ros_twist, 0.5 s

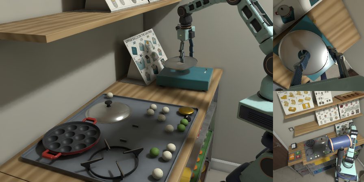R 631 -95 147, 2 -14 -99, 9 -99 14, 75. Base. Camera -445 1084 595, 74 -55 -39, -60 -80 -2

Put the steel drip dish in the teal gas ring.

twist: {linear: {x: 0.000, y: -0.004, z: -0.012}, angular: {x: 0.00, y: 0.00, z: 0.00}}
gripper: {position: 0.070}
cmd_vel: {linear: {x: 0.000, y: 0.000}, angular: {z: 0.000}}
